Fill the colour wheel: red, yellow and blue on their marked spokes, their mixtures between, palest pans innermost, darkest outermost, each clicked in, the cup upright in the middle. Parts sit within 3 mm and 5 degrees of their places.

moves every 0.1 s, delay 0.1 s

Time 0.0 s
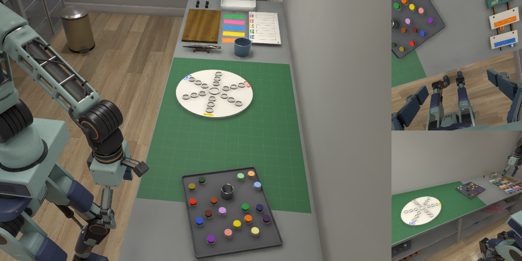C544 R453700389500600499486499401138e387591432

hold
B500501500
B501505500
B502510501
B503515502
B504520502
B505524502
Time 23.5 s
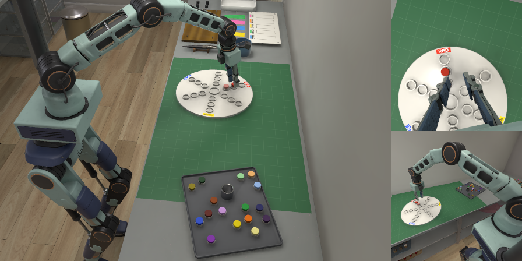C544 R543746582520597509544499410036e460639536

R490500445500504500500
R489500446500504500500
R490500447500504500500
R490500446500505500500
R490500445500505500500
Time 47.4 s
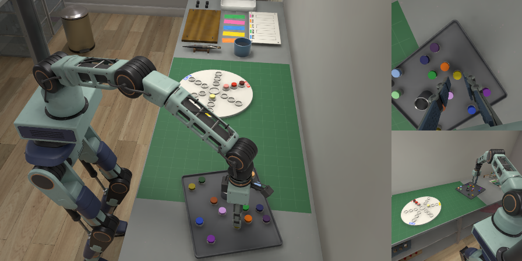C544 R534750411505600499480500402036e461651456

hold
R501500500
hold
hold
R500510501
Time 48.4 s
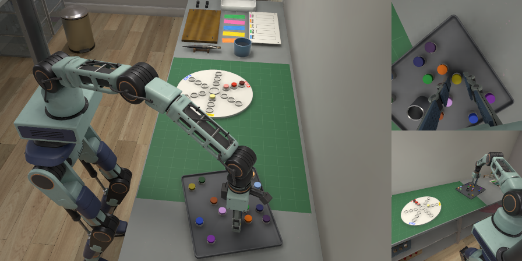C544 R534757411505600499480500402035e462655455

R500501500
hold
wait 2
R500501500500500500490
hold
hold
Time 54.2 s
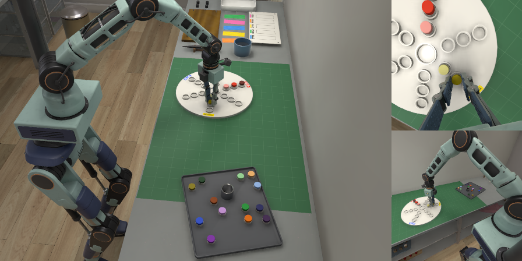C544 R519756562504600503569499428028e458629526

hold
R500498500
R500490500
R500482497
R497479483500503501500
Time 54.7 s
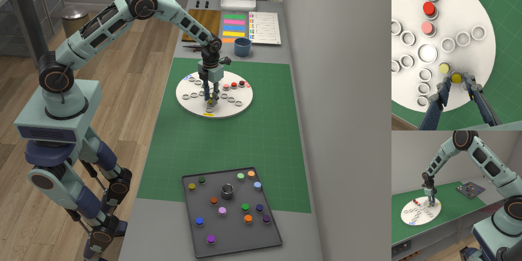C544 R519753562505600503569499428035e458628525

R495481468499507501500
R493488455499509501500
R491494448500511501500
R491499446500512501500
R491500446499511501500
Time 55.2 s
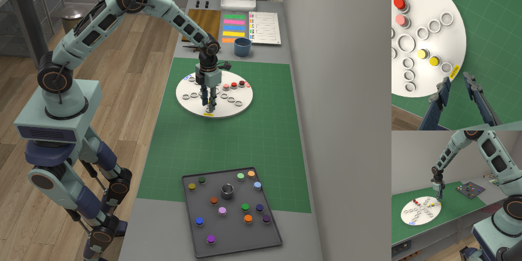C544 R515746541504600503557500418036e452618515

R491500446499511501500
R491500446499511501500
R491500446499511501500
R491500445499511501500
R491500444500512501500
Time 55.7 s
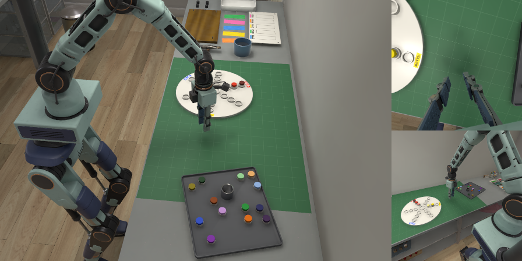C544 R509746511503600501538500408036e449612503

R491500446500512501500
R491501446499511501500
R491500447499511501500
R491500445500512501500
R491500445500511501500
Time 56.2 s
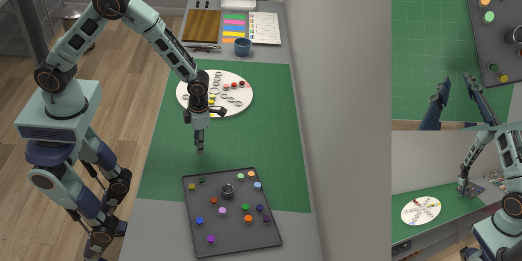C544 R504746481502600500517500401036e446610490

R491501445499511501500
R491502447499511501500
R493504454500510500500
R494507462500508500500
R497509476499505500500
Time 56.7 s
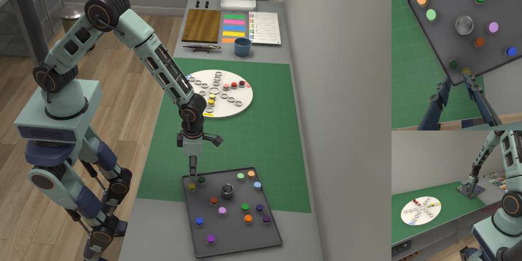C544 R499747453500600501497501400036e444612477

R498510488
R500506496499501500500
hold
R500500501500500500500
hold
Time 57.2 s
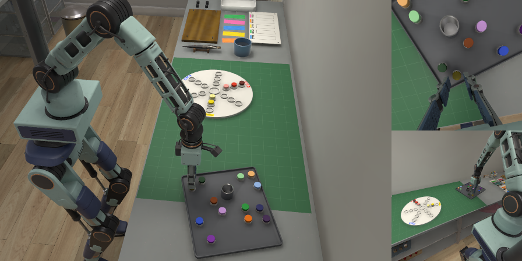C544 R498751448500600500493500400036e446615474

R499501500
R499509500
R500517500
R500517500
R500512500500500500482
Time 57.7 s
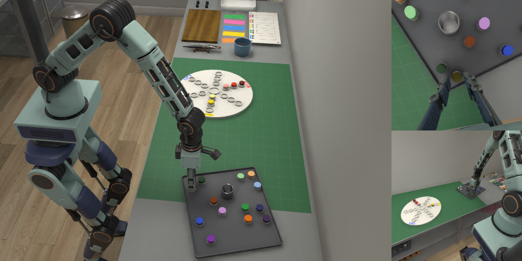C544 R498755448500600500494500400036e447617473

R500507500
hold
hold
hold
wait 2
R500491500500500500490
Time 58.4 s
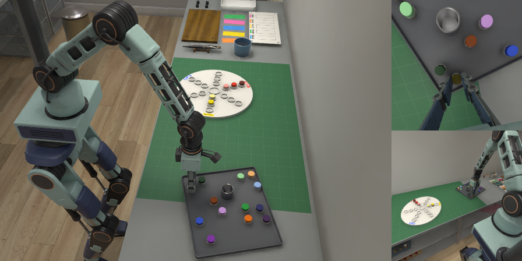C544 R498758448500600500494500400025e449619472

R500481501
R501472508500498500500
R503469518500496500500
R506475533500493500500
R507486545500490501500
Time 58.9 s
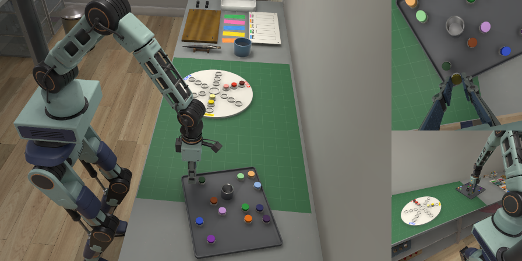C544 R499747452501600500497500400025e444612476

R509494552500488501500
R509498553500488500500
R509500552500488500500
R509500553501488500500
R509501553501488500500
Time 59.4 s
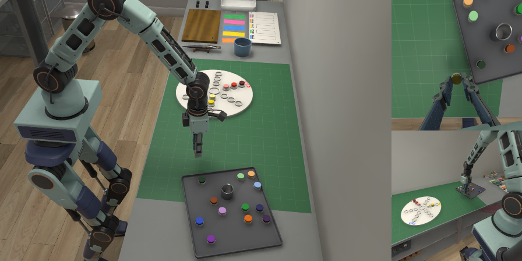C544 R504743479500600499518499402024e444609488

R509500552501488500500
R509500552501488500500
R509500551500488500500
R509500552500488500500
R508500552500488500500
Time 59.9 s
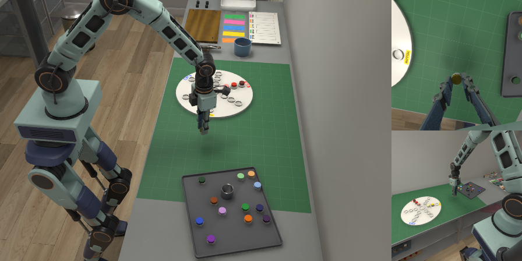C544 R509743508500600500540500408024e448611500

R509500552501488499500
R509500553501488499500
R509501552501488500500
R509502551500488500500
R508506544500490499500
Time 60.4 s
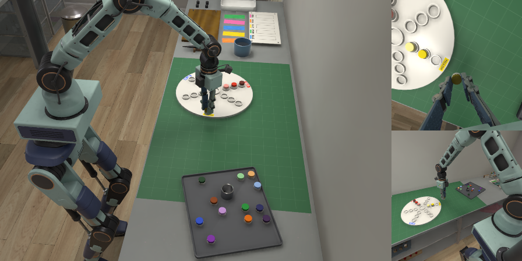C544 R514743534500600500558500419024e452616512

R506510534501492499500
R503511521501495500500
R501510509
R500506503
hold
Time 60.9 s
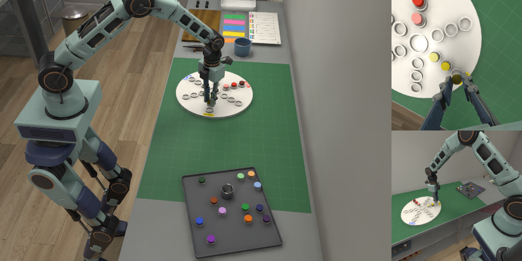C544 R517748553500600500569500428024e456624520

hold
R501500500
hold
R500501500
R500508500
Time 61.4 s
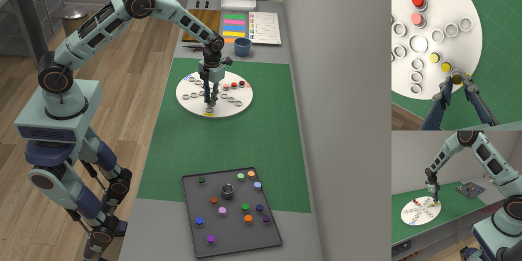C544 R517749553500600500569500428024e457624520

R500515499
R500514500
R499510500
R500508500
R500508500
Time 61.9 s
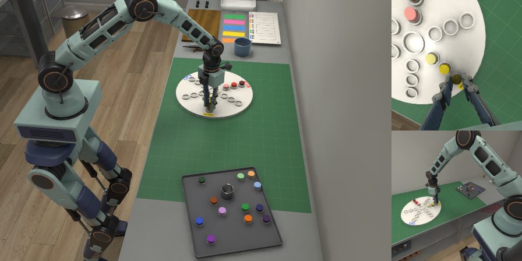C544 R517754553500600500569500428024e459627521

R500508500
R500509500
R500510500
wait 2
R500505500
R500501500500500500511
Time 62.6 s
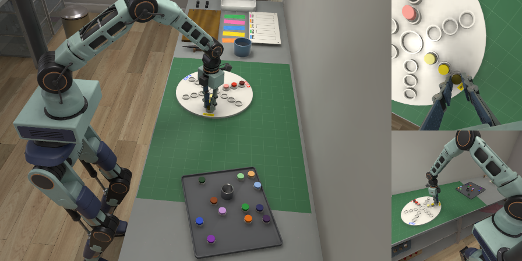C544 R517756553500600500569500428024e459628521

hold
R500500500
hold
R500498500
R500491500
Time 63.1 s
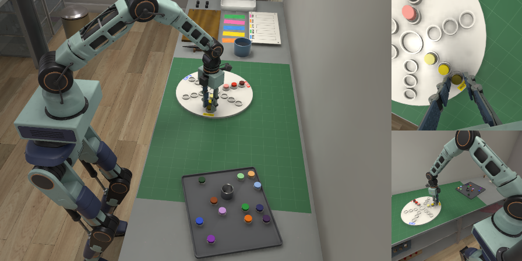C544 R517756553500600500569500428036e459628521

R502483497
R506479485500504500500
R511481472501508500500
R515488461501511499500
R518494453501514499500
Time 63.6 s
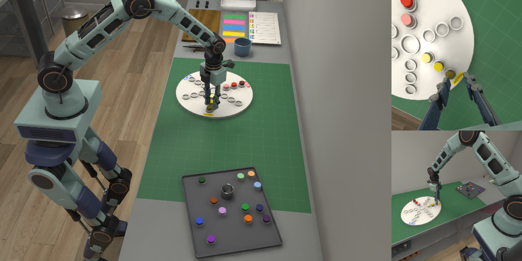C544 R519748548500600500566500425036e457623517

R519498452501515499500
R520500451500514499500
R519500452500514499500
R519500452500515499500
R520500450500515498500
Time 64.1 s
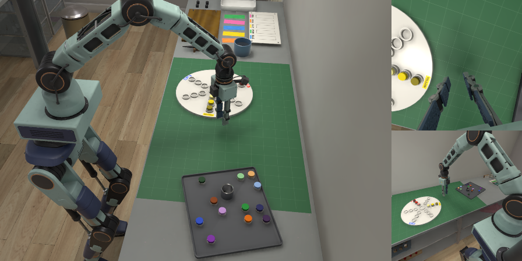C544 R529746520503600501543500410036e459623505

R519501451500514498500
R519500451500514498500
R519500452500514499500
R519501452500514499500
R519501452500514498500
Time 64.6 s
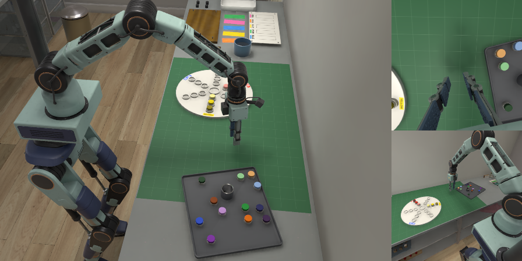C544 R540746493506600501516500401036e462628494

R519500451500514498500
R519500452500514498500
R519501451499514498500
R519502452499514498500
R516505459500512498500
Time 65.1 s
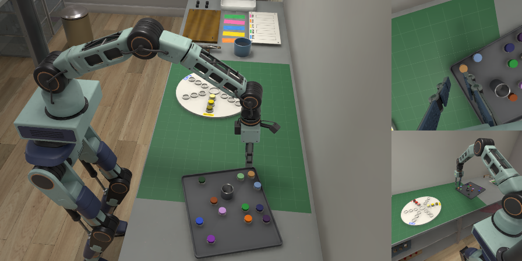C544 R550746466508600499489500401036e466639483

R513508467500510499500
R509509478499507499500
R505509490499503499500
R502505496
R500502499
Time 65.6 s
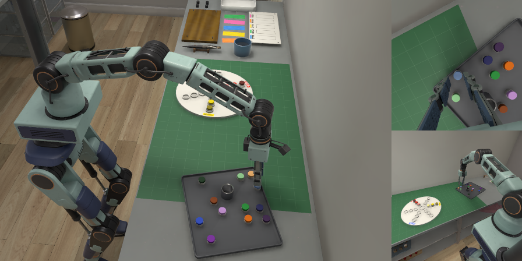C544 R556750451509600497473500404036e470651477

hold
hold
R500508500
R499517500
R499517500
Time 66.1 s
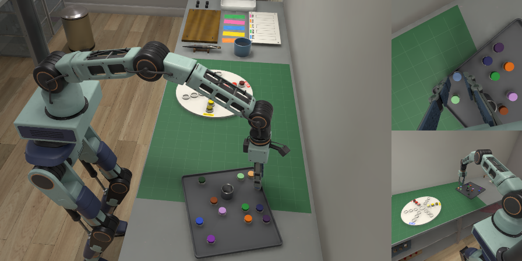C544 R556752450510599497473500404036e470652477

R500512500500500500482
R500506500
R500503500
hold
hold
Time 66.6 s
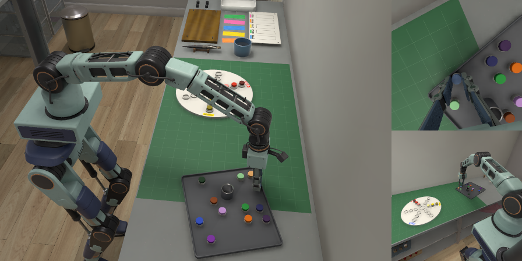C544 R556757450510599497473500404025e471655477

hold
hold
R500491500500500500490
R500481502
R498472508500499500500
R494470517500497500500
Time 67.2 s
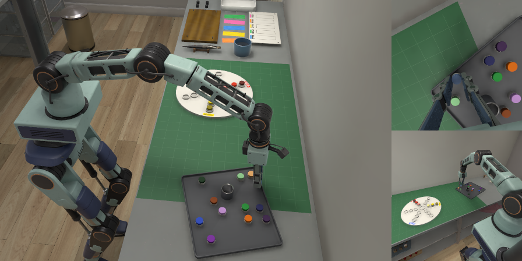C544 R555752451510599497473500404024e470652477

R490475531500494500500
R487485544500492501500
R485494549500492501500
R484498552500491500500
R484499551500491500500
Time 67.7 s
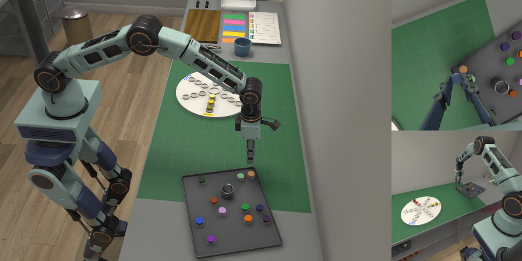C544 R549743472510599498486499401024e465635486

R485500550500491501500
R485500551501491501500
R484500550501491500500
R484500550500491500500
R485500551500491501500
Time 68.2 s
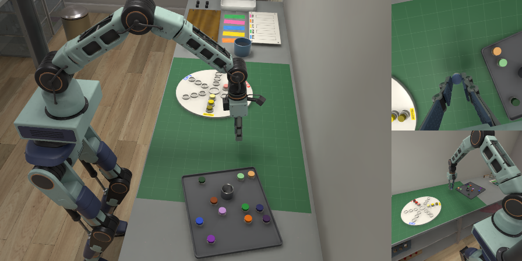C544 R541743499511599500503500400024e460626498

R485500551500491501500
R484500550500491500500
R484499549501491500500
R485499550501491501500
R485500550500491500500
